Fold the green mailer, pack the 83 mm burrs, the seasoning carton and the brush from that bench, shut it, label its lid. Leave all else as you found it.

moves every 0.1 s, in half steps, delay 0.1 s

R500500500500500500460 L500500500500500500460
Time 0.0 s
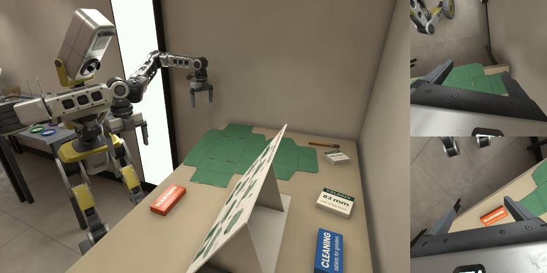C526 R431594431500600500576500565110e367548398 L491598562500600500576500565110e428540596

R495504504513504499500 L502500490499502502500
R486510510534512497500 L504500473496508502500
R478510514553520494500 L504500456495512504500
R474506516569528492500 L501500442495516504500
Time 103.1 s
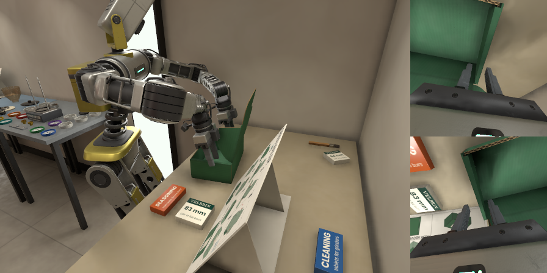C526 R503609433524597492533500594057e477533371 L525611491524597491534500594030e489556563

R460476414499504502540 L472462575510498514500
R472508390499504502500 L493488590512496518500e477470547
R473538386500506503500 L502500560508496513500e486482527
R469556391502510504500
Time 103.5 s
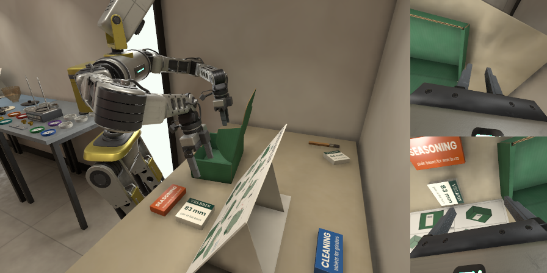C526 R495605413523597490537500593110e460530356 L520604507515599498531497595030e485549573

R469558391503512507500 L502502501502500501500
R475550400501512506500
R485528441500508503500 L500500500
hold
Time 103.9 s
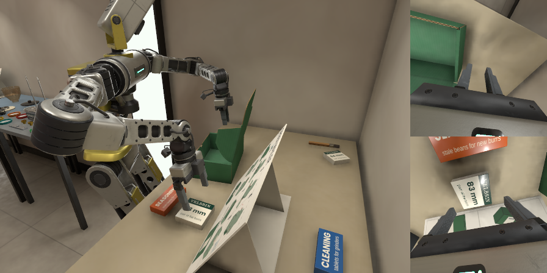C526 R489617391519598491544500590110e436535346 L520604507514599499531497595030e484549574

R500500500
hold
R500508500
R497540500
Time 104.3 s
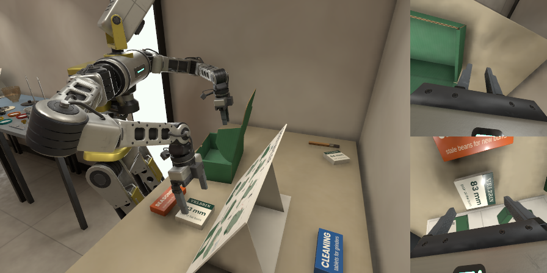C526 R489617390518598491545500590110e434535346 L520604507514599499531497595030e484549574

R496568499500500500495
R496568499
R497550500
R499526502
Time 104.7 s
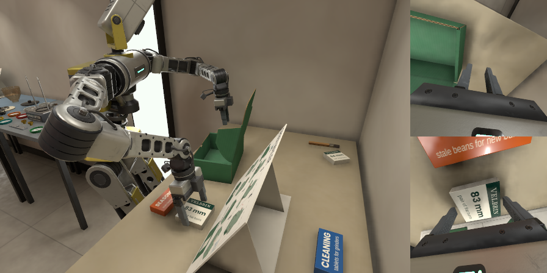C526 R488630390518598491545500590105e439538347 L520604507514599499531497595030e484549574

hold
hold
R500498500500500500496
hold
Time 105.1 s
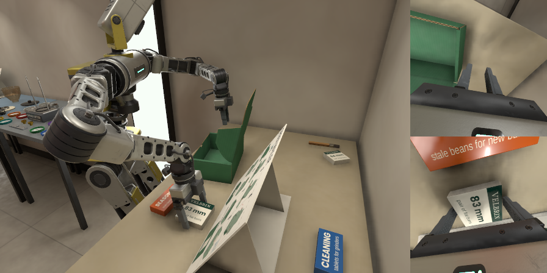C526 R488632390518598491545500590105e440539347 L520604507514599499531497595030e484549574

R500500500500500500496
hold
R500500500500500500496
hold
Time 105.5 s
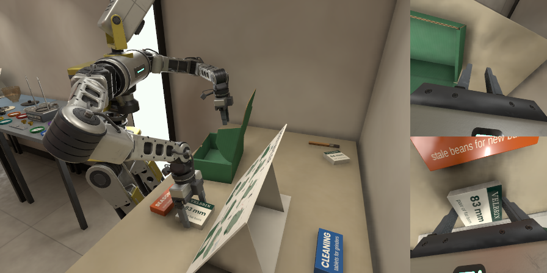C526 R488632390518598491544500590093e440539347 L520604507514599499531497595030e484549574

R500500500500500500496
hold
R500500500500500500496
hold
R500500500500500500496
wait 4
R498500499
R498498499
